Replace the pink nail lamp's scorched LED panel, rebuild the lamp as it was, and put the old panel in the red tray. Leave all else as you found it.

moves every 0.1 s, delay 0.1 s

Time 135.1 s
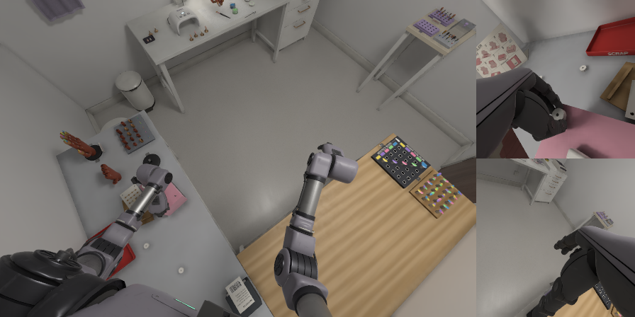C569 R582684320500600500538500593096t515488623i526605624m505606625r484606622l460602603e536643227 L407729277500600500494500600017t515471624i522440626m505439625r489460565l473462559e403646232

L501500499501475500500m500505498r500500497
L501500499501461500500t501489497r500500497l500500498
L501500499500451499500t502488497i499507498l500500498
L501500500500445499500t502487497r500500497l500500498
L501500500500444499500t502485496m500506498l500499498
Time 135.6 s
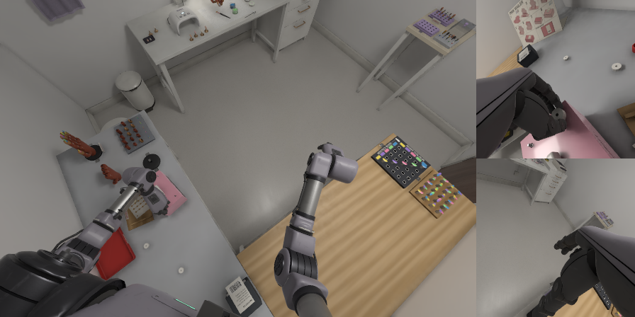C569 R582684320500600500538500593096t515488623i526605624m505606625r484606622l460602603e536642227 L407729277499600500436499577016t515471624i522440626m505439625r489460561l473462555e391640232

L501499500501444499500i499508497r500499497l500499498
L501499500501443499500l500499498
L501500501501444499500m500507497r500499498l500499498
L500500501501445499500r500499498
L500500501501449500500
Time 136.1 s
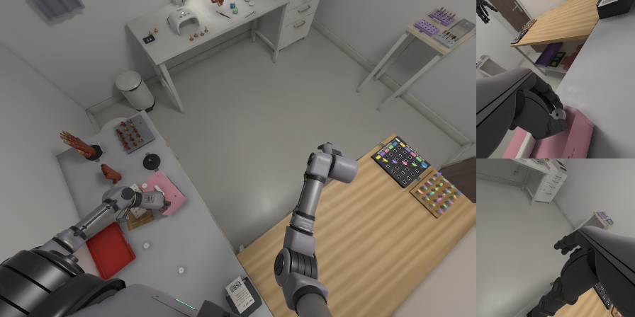C569 R582684320500600500538500593096t515488623i526605624m505606625r484606622l460602603e536642227 L408729277499600499401499485016t514470625i522440625m505439625r488459557l472461552e374625222

L499500500501454500500
L499500500502459500500
L499500500502465501500
L499500500501470501500
L499500501501472501500
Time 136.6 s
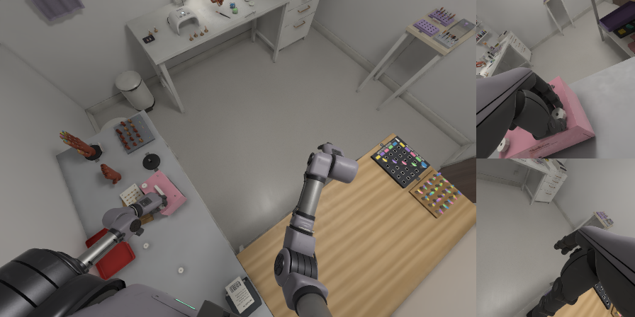C569 R582684320500600500538500593096t515488623i526605624m505606625r484606622l460602603e536642227 L408729278500600499441500420016t515470624i522440625m505439625r488458556l472461551e378625203

L499500501501472501500
L500500501501473501500
L500500500501475500500
L500500500501475500500
L500499501501474500500
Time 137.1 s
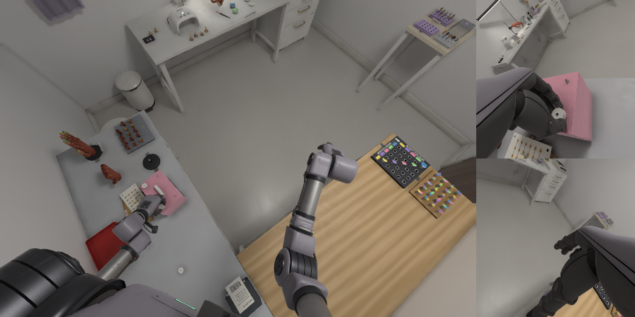C569 R582684320500600500538500593096t515488623i526605624m505606625r484606622l460602603e536642227 L408729278500600500486500401016t515470624i522440625m505439625r488458556l472461551e391630193

L499500501500465500500t502486496r500499500l500499500
L499500501500453500500t502488497i499507498m500506498
L499499500500446500500t502489497m500505498
L499500500500444500500t502487496m500506497
L499500500500444501500t502486496i499509497m500507497
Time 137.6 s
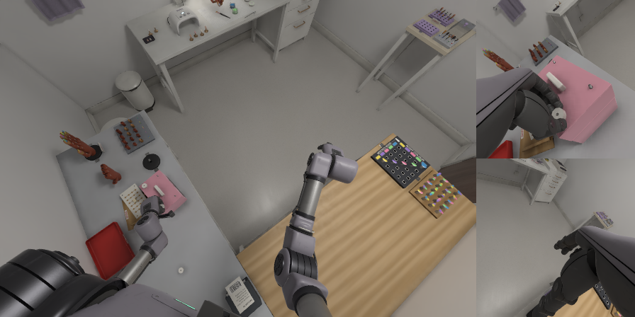C569 R582684320500600500538500593096t515488623i526605624m505606625r484606622l460602603e536643227 L407729278500600500561500420016t515470625i522440626m505439625r488457556l472460551e404636191

L499500500500445501500t502485496
L499500499500444500500
L499500499499444500500i499508497
L500500499499444500500
L500500499499445500500
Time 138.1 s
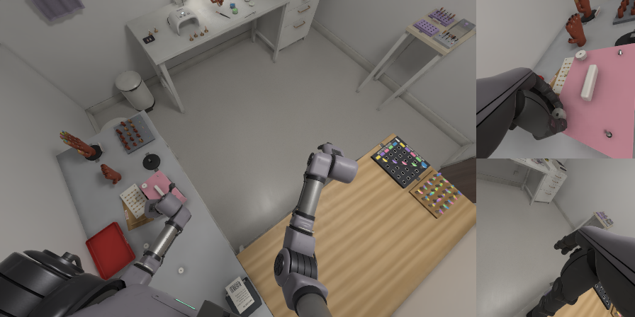C569 R582684320500600500538500593096t515488623i526605624m505606625r484606622l460602603e536643227 L407729278500600501599500511016t516470625i522440625m505439625r488457556l472460551e420647204

L500500499499450500500
L500500499498460500500
L500500499499476499500
L500500500499490499500
hold
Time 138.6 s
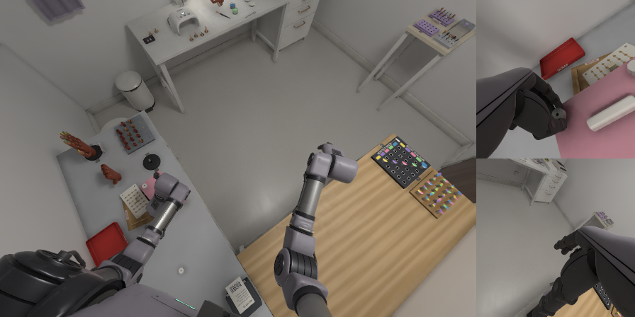C569 R582684320500600500538500593096t515488623i526605624m505606625r484606622l460602603e536643227 L407729278499600501569500573016t516470625i522440625m505439625r488457556l472460551e418650221

hold
L500500499500500500500t501487496i499507498m500506498
Lt500494498i500503499m500503499
Lt500501500i500499500m500499500
hold
Li500499500m500499500
L501500500500502500500t501500500i500499500m500499500
L500500500500514500500t500501500i500498500m500498500
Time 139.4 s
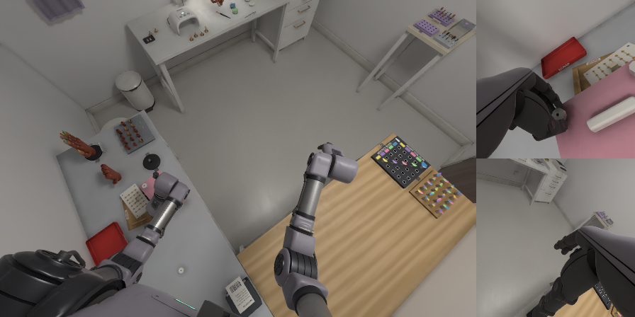C569 R582684320500600500538500593096t515488623i526605624m505606625r484606622l460602603e536642227 L407729278500600500568500573019t516472625i522438625m505438625r488457556l472460551e418650222

L500500500500528500500t500505500i501493500m500494500r500501502l500501501
L500500500500541500500t499506500i501492500m500493500r500501505l500501504
L500500500500552500500r500503507l501502505
L499500500501556500500t499501500r500502507l501502506
L499500500501557500500r500501505l500501504
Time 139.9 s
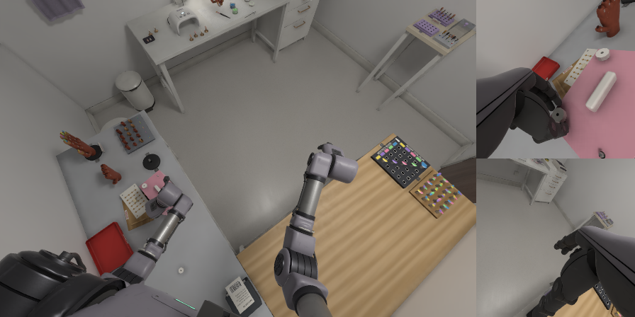C569 R582684320500600500538500593096t515488623i526605624m505606625r484606622l460602603e536642227 L407729278500600499597500525032t515478625i522430626m505431625r488459560l473461555e420649210

L500499501501557500500t500499500r500500503l500500503
L501499501501557500500
L501500500501557500500l500500501
L501499500501557500500
L501499500501556499500
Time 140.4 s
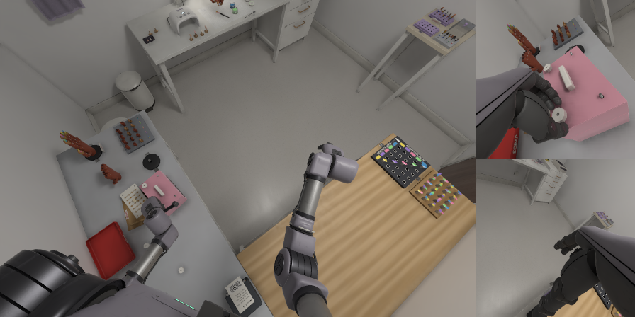C569 R582684320500600500538500593096t515488623i526605624m505606625r484606622l460602603e536642227 L407729278499600499570500429032t515477625i523430626m505430625r489460566l473462559e409639192

L500499500500554499500
L500499500501543499500
L500499501501532499500
L500500500500527499500
L500499501500526499500
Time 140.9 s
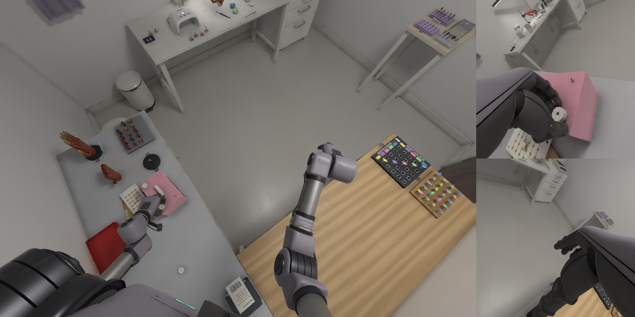C569 R582684320500600500538500593096t515488623i526605624m505606625r484606622l460602603e536642227 L407729278499600500492500400032t515477625i523430626m505430625r489460566l473462559e392631192

L500500500500526500500
L500500500500527501500
L500500499499528500500
L500500499499529500500
L501500500499532500500
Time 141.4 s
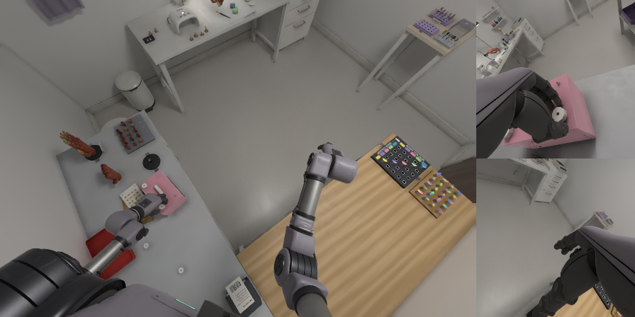C569 R582684320500600500538500593096t515488623i526605624m505606625r484606622l460602603e536643227 L407729278499600500446500416032t515477625i523430626m505430625r489460566l473462559e382626199

L501500500499537500500
L500499500499541499500
L500499499499547499500
L500499500499553500500
L500500500499556500500
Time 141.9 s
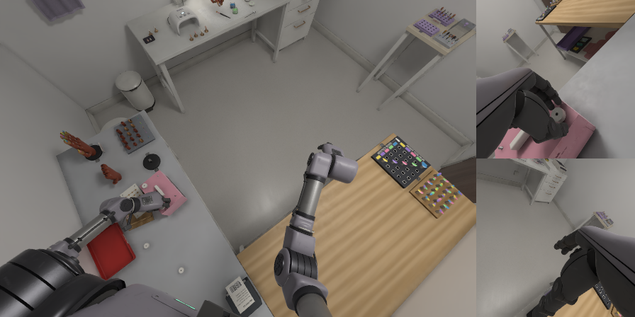C569 R582684320500600500538500593096t515488623i526605624m505606625r484606622l460602603e536642227 L407729277499600501404499471032t515477625i523430626m505430625r489460566l473462559e372623217

L499500499499558500500
L499500499499557500500
L498501500498555501500
L498501500499556502500
L499500500499555502500
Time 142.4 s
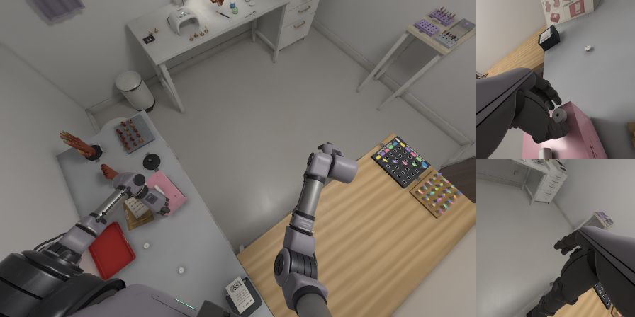C569 R582684320500600500538500593096t515488623i526605624m505606625r484606622l460602603e536643227 L407729277501600501427500568032t515477625i523430626m505430625r489460566l473462559e385636230

L499500499499548502500
L500500500499537502500
L499500500499521502500
L499500500499508502500
hold
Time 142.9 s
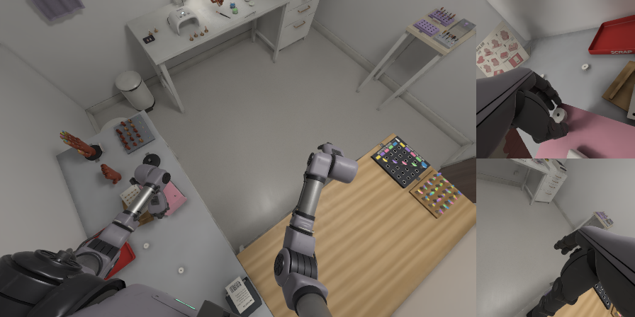C569 R582684320500600500538500593096t515488623i526605624m505606625r484606622l460602603e536642227 L407729277501600500493500600032t515477625i523430626m505430625r489460566l473462559e402645232

hold
Lt500497500i500502500m500501500
Lt500494500i499506500m500505500
Lt500494500
Lt500494500i499506500m500505500
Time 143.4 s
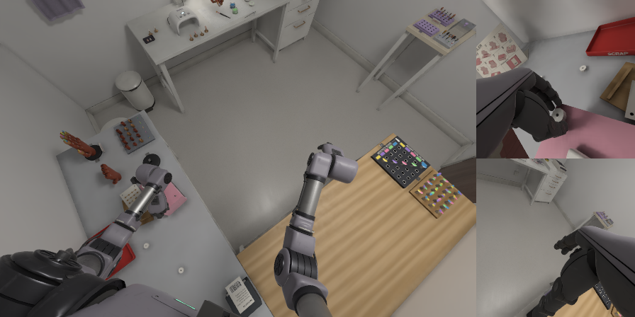C569 R582684320500600500538500593096t515488623i526605624m505606625r484606622l460602603e536642227 L407729277500600500494500600026t515473625i522433626m505433625r489460566l473462559e403646232

Lt500499500i499506500m500505500
Li499506500m500505500
Lt500500499i499506500m500505500
Lt500497499i500502499m500501499
Lt501490498i500503499m500502499l500500499
Lt501485496i500505498m500504498r500500497l500500497
